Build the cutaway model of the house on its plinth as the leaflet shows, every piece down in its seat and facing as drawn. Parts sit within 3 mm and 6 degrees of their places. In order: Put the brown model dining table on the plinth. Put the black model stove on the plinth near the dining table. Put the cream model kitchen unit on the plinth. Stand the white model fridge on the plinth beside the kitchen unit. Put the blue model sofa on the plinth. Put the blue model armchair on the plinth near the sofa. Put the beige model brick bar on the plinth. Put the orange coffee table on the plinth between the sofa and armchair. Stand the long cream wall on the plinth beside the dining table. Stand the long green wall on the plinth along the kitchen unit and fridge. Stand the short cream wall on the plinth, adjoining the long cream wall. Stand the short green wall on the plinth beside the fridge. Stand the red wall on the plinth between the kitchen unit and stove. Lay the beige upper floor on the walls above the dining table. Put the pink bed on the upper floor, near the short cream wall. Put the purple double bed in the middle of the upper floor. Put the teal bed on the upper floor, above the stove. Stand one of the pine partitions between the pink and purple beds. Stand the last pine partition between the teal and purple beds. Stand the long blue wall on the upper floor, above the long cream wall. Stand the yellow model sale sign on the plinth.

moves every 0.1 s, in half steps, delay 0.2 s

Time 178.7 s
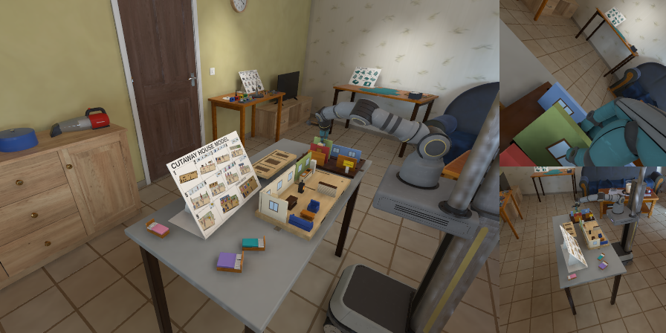C526 R611628592500600500559500581003t513531604i520548605m505547605e616559496

R500472500
hold
hold
hold
hold
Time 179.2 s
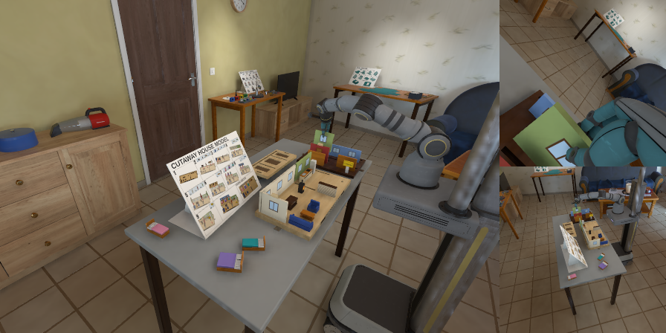C526 R611618592500600500559500581003t513531604i520548605m505547605e617554495

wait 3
R500500500
hold
hold
R500490500
R500478500
R500452500
R500430498
R496410487
R490402472502500502500
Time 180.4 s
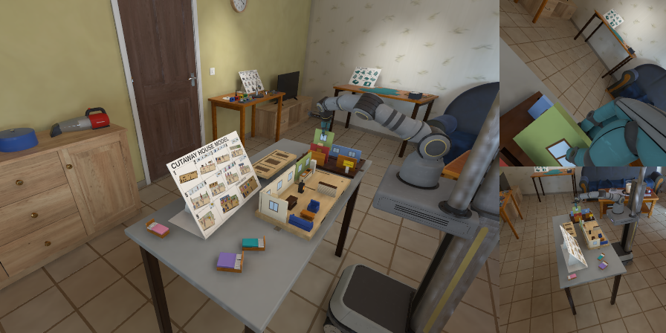C526 R611617592500600500559500581003t513531604i520548605m505547605e618553494

R476412440502498502500e503456438
R468430411504498503500
R459458375502496500500
R459480351504496501500
R466508340
